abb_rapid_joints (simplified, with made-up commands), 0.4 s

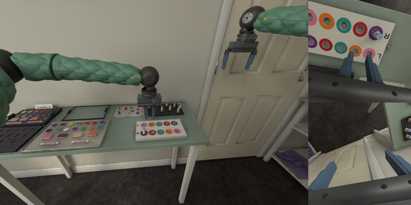R joints 129 50 -113 88 -66 98 -145, 801 -383 296, 0 0 -100, 0 100 0, 110. L joints 111 37 -103 120 -76 82 -92, 628 60 79, -1 0 -100, -15 99 0, 27. Torso joints 449. Camera 151 4 434, 87 6 -49, 7 -100 0
T_ROB_R: MoveAbsJ [128.9,50.2,-112.9,88.4,-66.5,98.5,-145.0], v10, fine, tool0;
T_ROB_R: g_MoveTo 110.0;
T_ROB_L: MoveAbsJ [111.1,37.3,-103.0,119.9,-75.5,82.0,-91.6], v10, fine, tool0;
T_ROB_L: g_MoveTo 26.9;
Set_torso [448.6];

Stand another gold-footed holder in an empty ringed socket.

T_ROB_R: MoveAbsJ [129.0,50.2,-112.9,88.5,-66.5,98.5,-144.8], v10, fine, tool0;
T_ROB_L: MoveAbsJ [108.9,29.8,-103.3,104.9,-75.5,82.4,-99.0], v300, fine, tool0;
